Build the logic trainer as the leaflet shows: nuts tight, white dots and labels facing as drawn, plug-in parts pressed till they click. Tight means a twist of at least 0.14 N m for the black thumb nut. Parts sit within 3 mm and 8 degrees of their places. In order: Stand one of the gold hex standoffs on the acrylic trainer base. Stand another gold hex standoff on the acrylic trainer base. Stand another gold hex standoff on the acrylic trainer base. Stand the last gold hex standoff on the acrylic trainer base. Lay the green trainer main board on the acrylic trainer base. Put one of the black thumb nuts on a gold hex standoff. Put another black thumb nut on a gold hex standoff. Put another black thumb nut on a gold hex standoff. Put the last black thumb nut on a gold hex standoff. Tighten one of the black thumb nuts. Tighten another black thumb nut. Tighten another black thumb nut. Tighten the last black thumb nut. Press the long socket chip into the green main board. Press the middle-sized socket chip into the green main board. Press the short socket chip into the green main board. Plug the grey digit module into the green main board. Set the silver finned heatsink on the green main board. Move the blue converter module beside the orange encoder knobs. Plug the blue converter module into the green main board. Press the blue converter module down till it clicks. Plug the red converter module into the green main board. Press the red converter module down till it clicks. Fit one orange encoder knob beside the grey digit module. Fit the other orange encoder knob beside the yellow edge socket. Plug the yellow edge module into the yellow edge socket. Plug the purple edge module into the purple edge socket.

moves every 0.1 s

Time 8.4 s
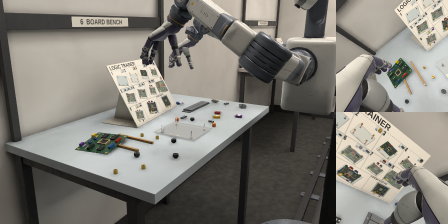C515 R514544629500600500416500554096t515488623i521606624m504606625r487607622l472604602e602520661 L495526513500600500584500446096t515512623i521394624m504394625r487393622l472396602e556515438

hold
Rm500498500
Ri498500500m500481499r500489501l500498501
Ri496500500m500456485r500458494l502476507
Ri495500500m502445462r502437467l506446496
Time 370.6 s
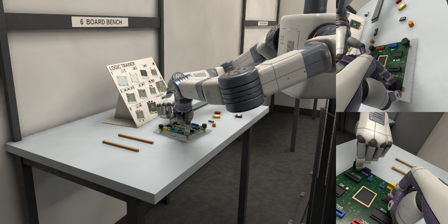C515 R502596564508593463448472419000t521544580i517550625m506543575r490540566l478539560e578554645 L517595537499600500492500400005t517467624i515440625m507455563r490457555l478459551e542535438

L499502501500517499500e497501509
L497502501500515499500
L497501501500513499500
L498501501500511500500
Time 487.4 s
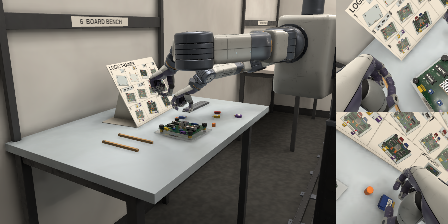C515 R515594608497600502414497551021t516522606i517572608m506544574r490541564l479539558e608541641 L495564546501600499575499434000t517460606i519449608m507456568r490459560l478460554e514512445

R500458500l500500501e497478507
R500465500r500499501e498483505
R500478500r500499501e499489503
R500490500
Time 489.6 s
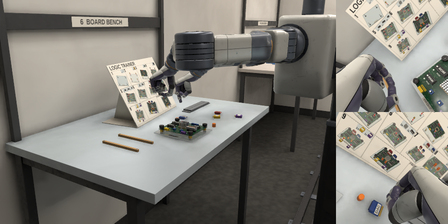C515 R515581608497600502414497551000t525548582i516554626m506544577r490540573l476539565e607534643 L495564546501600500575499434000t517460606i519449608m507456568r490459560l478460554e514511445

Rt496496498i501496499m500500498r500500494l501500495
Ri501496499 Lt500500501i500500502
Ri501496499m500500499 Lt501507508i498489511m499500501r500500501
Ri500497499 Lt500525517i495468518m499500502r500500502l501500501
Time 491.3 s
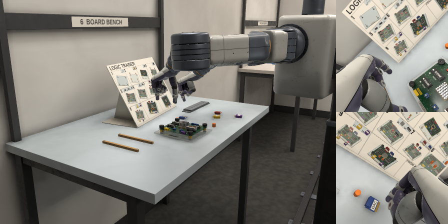C515 R520580611497600502414497551000t521545580i517548624m506544574r490540566l477539560e610534645 L497566550503600502575499434048t515496625i515411626m506456574r490460566l479461559e512512448

R539493525499502500500e537496524 L515514540510497492500t500488500i500511500
R544491529499503500500e543493525 L516515542513496489500t500488500i500511500
R546490529499503499500e546491524 L516515541514497489500t500487500i500511500
R547490529500503499500e548492521 L516515540515497488500t500490500i500512500
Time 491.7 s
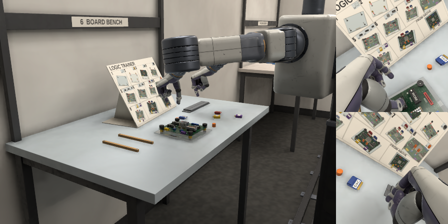C515 R538576622497600501416497554000t521545580i517548624m506544574r490540566l477539560e626531656 L503572568517597520578500437027t515482625i515424626m506456574r490460566l479461559e507515459

R546491529500504499500e548492517 L516515539515496489500t500491500i500511500
R546490530500504499500e550491514 L515515539516496489500t500492500i500506500
R546490530499504499500e554489512 L515515539516496489500t500497500i500504500
R546491530499503499500 L515516538516497489500i500503499
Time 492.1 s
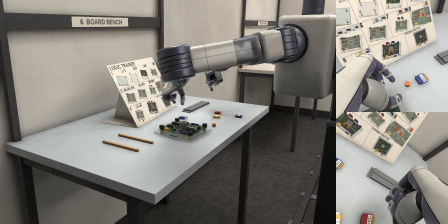C515 R556573635498600501419498559000t521545580i517548624m506544574r490540566l477539560e647528662 L510577585530586541581500441015t515475625i516433626m506456574r490460566l479461559e504522468

R546490530500503499500 L515517539516497489500t500496499i500507499m500500499r500500499l500499500
R546491529500503499500 L515520539515496490500t499498500i499500500m500500501r499500500
R547491530500504499500 L515523537514496491500m500500501l500500501
R546491530499504499500 L511524526510497494500t500501500m500500501r500500501
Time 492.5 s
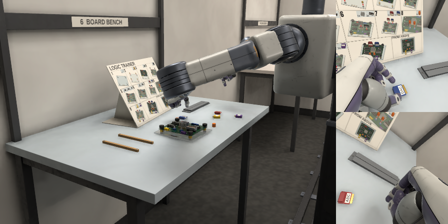C515 R575569647499600501422498563000t521545580i517548624m506544574r490540566l477539560e670523663 L517585601539571558583500445013t515473625i515434626m506457574r490460566l478461560e504536477

R546490530499503499500 L506523515507498496500i500499500
R544490528499503499500 L502514505
R541491525
R533493521500502499500
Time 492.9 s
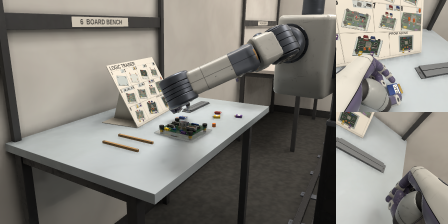C515 R593565658499600500424500566000t521545580i517548624m506544574r490540566l477539560e692518657 L518590604539568562584501446014t515473624i515434625m506457575r490460566l478461560e506543480

R525495516
R514497509
hold
hold
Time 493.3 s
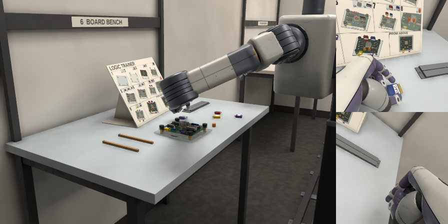C515 R598564661500600500425500566000t521545580i517548624m506544574r490540566l477539560e700515654 L518590604539568562584501446014t515473624i515434625m506457575r490460566l478461560e506543480

R499500501
hold
L498502502e498497503
L494507505500499500500
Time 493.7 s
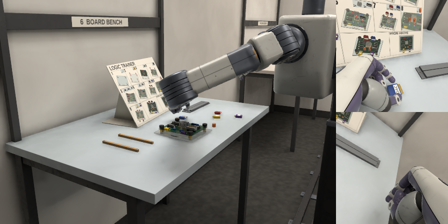C515 R598564662500600500425500566000t521545580i517548624m506544574r490540566l477539560e699515654 L517591604539568562584501446014t515473624i515434625m506457575r490460566l478461560e506543480

L492511507500498500500
L493514506
L495515503
L498515501
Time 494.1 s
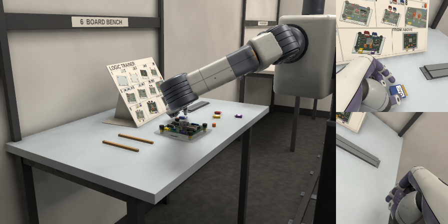C515 R597564662500600500425500566000t521545580i517548624m506544574r490540566l477539560e699516654 L514596606538568562585501447014t515473624i515434625m506457575r490460566l478461560e507545482

L500512500
hold
hold
hold
Lt500495500i500505500
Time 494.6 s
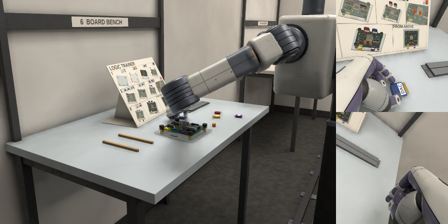C515 R597564662500600500425500566000t521545580i517548624m506544574r490540566l477539560e699516654 L514599606538568563585501447013t515473624i515434625m506457575r490460566l478461560e507547483

hold
Li500505500
Lt500496500i501506500
Lt500496500i501506500
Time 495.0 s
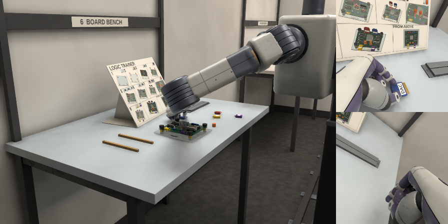C515 R597564662500600500425500566000t521545580i517548624m506544574r490540566l477539560e699516654 L514598606538568563585501447005t515468624i516440626m506457574r490460566l478461560e507547483

Lt500496500i501506500
Lt500496500i500502500
hold
Lt500493498i501510497m500500499r500500499l501500499
Lt501485494i503518493m500500497r500500497l501500497
Lt501482493i503521491
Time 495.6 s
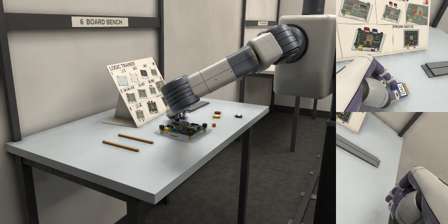C515 R597564662500600500425500566000t521545580i517548624m506544574r490540566l477539560e699516654 L514598606538568563585501447001t516466625i516443626m506456573r490460565l479461559e507547483

Lt500488496i502514495m500500497r500500497l501500497
Lt500490497i502511496m500500497r500500497l501499497
Lm500500497r500500497
Lm500500497r500500497l500500498
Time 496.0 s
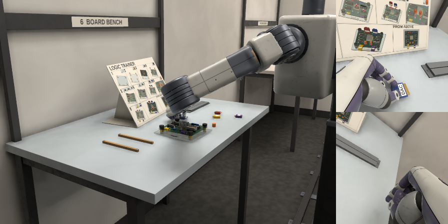C515 R597564662500600500425500566000t521545580i517548624m506544574r490540566l477539560e699516654 L514598606538568563585501447002t516466625i517444626m506456569r490460561l479460555e507547483

Lm500500497r500500497l500500498
hold
L500499500m500500497r500499497l500499498
L500493501499501501500
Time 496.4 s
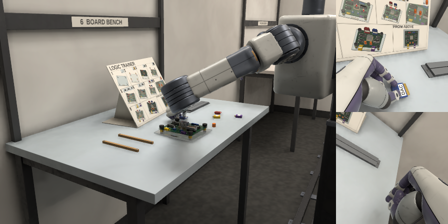C515 R597564662500600500425500566000t521545580i517548624m506544574r490540566l477539560e699516654 L514598606538568562585501447002t515466625i517444626m506456566r490459558l479460552e507547483

L500486501498504502500m500500497
L499484502497509503500m500499498r499499499l500499499
L499488502495514504500
L499490502494517505500e484454517
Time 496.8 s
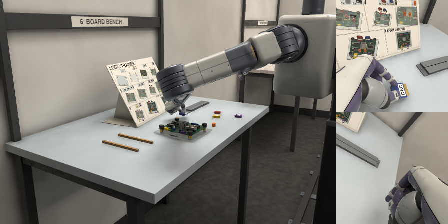C515 R597564662500600500425500566000t521545580i517548624m506544574r490540566l477539560e699516654 L515593606543573553577501436002t514466625i517444626m506455563r490458556l478459551e504538485

L500491502493518505500t501489496i501512495r500498499l500499500e485448522
L500491502494519506500t502486496i502514495e489446527
L501491501494518506500t502484495i502516494e493442531
L500492500496514505500t503481494i503518493
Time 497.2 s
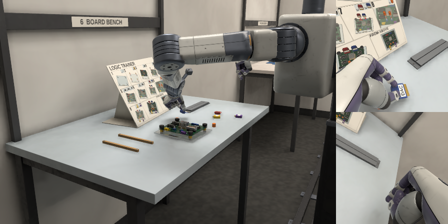C515 R597564662500600500425500566000t521545580i517548624m506544574r490540566l477539560e699515654 L515590606548581535558501419002t514467625i516444626m506455563r490457556l478458551e499517495

L500496500497510504500t503480492i503520491
L501498500498508503500t503482494i503518493e504461527
L498497501498507504500t502488496i500511495m500500499
Re500501501 L499496500497508504500t502490497i499510496e499506496
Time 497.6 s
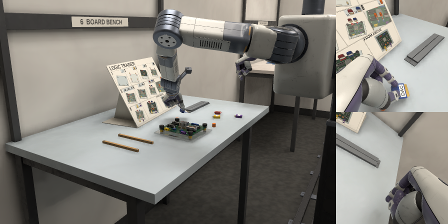C515 R597564662500600500425500566000t521545580i517548624m506544574r490540566l477539560e699515654 L514589606546584528549502413002t514467624i517444626m506455563r490457556l478458551e500499506

L500493500496512506500e494538474
Re502498500 L503495494495518506500e492552467
L501491494497521507500t502487496i502513495e498528485
L502491498498520508500t502489497i502511496
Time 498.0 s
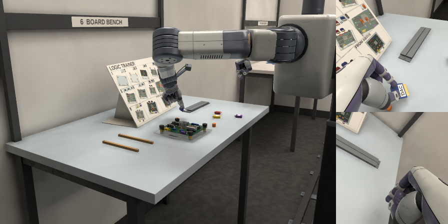C515 R597564661500600500425500566000t521545580i517548624m506544574r490540566l477539560e699515654 L514586604543589513528500404003t514467624i516444626m506455562r490457556l478458551e499512499

L504494499498519509500
L503494499499518509500
L502494497499518509500
L502494496500519508500
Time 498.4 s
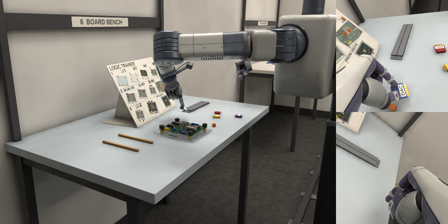C515 R597564662500600500425500566000t521545580i517548624m506544574r490540566l477539560e699515654 L515584603533594501502500400003t514467625i516444626m506455562r490457556l478458551e499514500

L502495495500519508500
L503495495501518508500e500497504
L503495495502518509500e500496503
L503495495502518509500
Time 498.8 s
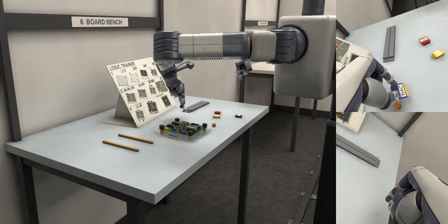C515 R597564662500600500425500566000t521545580i517548624m506544574r490540566l477539560e699516654 L516582601521598496476501403003t514467625i516444626m506455562r490457556l478458551e499514501

L502496494502518508500
L502496494503518508500
L503497493503518508500
L503496493504519508500
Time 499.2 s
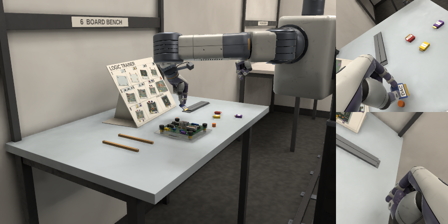C515 R597564662500600500425500566000t521545580i517548624m506544574r490540566l477539560e699516654 L517580598508600496452500412003t514467625i516444626m506455562r490457556l478458551e499514501

L503497492504519507500
L503497492505518506500
L503498492505518506500e500501496
R498500498 L503498492506518506500e500500495
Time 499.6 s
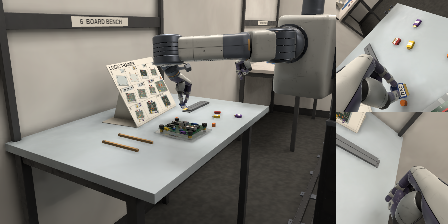C515 R597564662500600500425500566000t521545580i517548624m506544574r490540566l477539560e699515654 L517579596498600502431500428003t514467625i516444626m506455562r490457556l478458551e499515499

R491502493500500501500 L503498491506518506500e500502494
R481504487500499501500 L502499491507518506500e500504492
R468505480499497502500 L501499491507518505500e500504492
R460506475499495503500 L502499491507518504500e500505492
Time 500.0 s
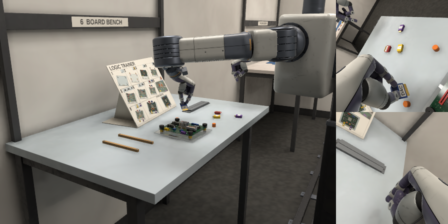C515 R588565655498600499423499564000t521545580i517548624m506544574r490540566l477539560e692517657 L518578592492599513415500448003t514467625i516444626m506455562r490457556l478458551e499516496

R455507470499494504500 L502499490508519504500e500505491
R455507469499494504500e453514513 L501499490508518503500
R455507467499493505500e453512510 L502499489508518503500
R456507467499493505500e455512507 L502499489508518502500
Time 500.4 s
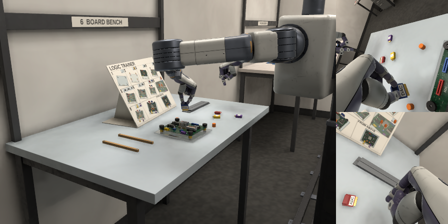C515 R570568642492600497418495557000t521545580i517548624m506544574r490540566l477539560e673523662 L519578589492596527404500472003t514467625i516444626m506455562r490457556l478458551e499519493

R459507464498492505500 L501500489508519502500
R460507461498492505500 L501501489508519501500
R463506459498492506500 L501501489509518501500
R465506457498492506500e459513496 L501501488509518500500
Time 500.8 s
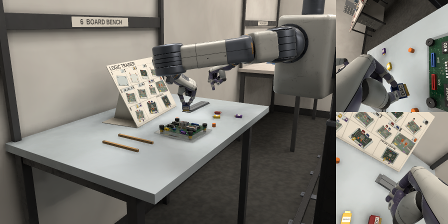C515 R554571626486599493413491548000t521545580i517548624m506544574r490540566l477539560e655529662 L520578585499592540400500497003t514467625i516444626m506455562r490457556l478458551e499522489

R469505456498492505500 L501500488509518499500
R471505454498492505500 L501500488508518499500
R474505452497492505500 L501501487508518499500e501503495
R476505450497492505500 L502501486508518498500e501503495
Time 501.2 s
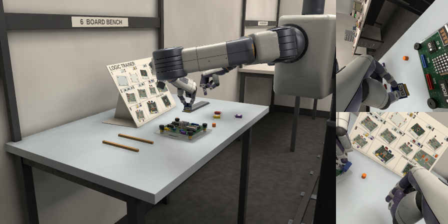C515 R542573606480597488408486538000t521545580i517548624m506544574r490540566l477539560e639535659 L521578580512586549403500523003t514467625i516444626m506455562r490457556l478458551e500524486

R479504449497493505500 L502501485508518497500e501504495
R480504448497493505500 L502502484508518497500e501504496
R481505448497493504500 L502503482508519497500e502506494
R481506449497493504500 L502504479508519496500e502506493
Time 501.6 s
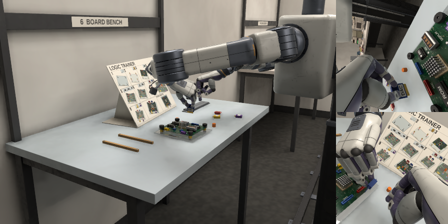C515 R534575585476595482406482529000t521545580i517548624m506544574r490540566l477539560e625541652 L523578573529579553412500548003t514467625i516444626m506455562r490457556l478458551e501526484

R482506451497494504500 L503506474507517495500t502488496
R484507454497495503500 L504510471505515495500t502489497
R487508464498496502500e478511480 L505515476503511497500
R492509477499498502500e487507487 L503518485502505499500
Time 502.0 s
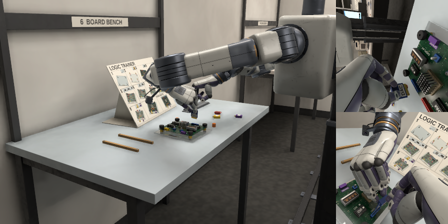C515 R528578568474594477405480523000t521545580i517548624m506544574r490540566l477539560e613547642 L525583563543574552422500563003t514467625i516444626m506455562r490457556l478458551e502528479

R496506489 L502513494
hold
hold
L500500500
hold
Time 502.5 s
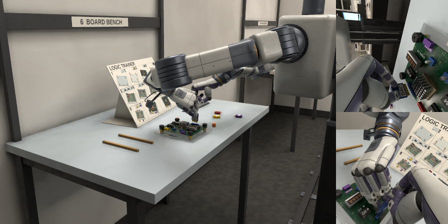C515 R528579566473593477405479523000t521545580i517548624m506544574r490540566l477539560e612548640 L525585562543573553423500563003t514467625i516444626m506455562r490457556l478458551e502530478

R500501500500499500500 L500501500
R500503501500498500500 L501501500499498499500
R501504501 L501502501499496499500
R501504501500498500500 L501502501499495499500
